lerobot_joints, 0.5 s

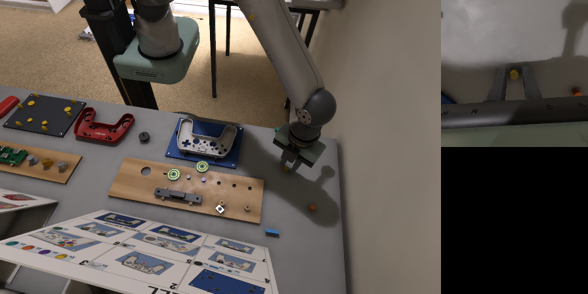R joints 38 50 1 79 -2 50 84, 531 -378 28, 0 -1 -100, 86 -50 1, 23. Torso joints 444. Base. Camera 416 -742 615, -11 54 -83, 98 20 0
{"j1.pos": 38.2, "j2.pos": 50.1, "j3.pos": 1.2, "j4.pos": 79.1, "j5.pos": -1.8, "j6.pos": 50.4, "j7.pos": 83.9, "grip.pos": 21, "t1.pos": 444.3, "forward.pos": 0.0, "left.pos": 0.0, "turn_left.pos": 0.0}

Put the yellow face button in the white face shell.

{"j1.pos": 38.4, "j2.pos": 50.6, "j3.pos": 1.4, "j4.pos": 79.4, "j5.pos": -1.7, "j6.pos": 49.8, "j7.pos": 83.2, "grip.pos": 21, "t1.pos": 444.4, "forward.pos": 0.0, "left.pos": 0.0, "turn_left.pos": 0.0}
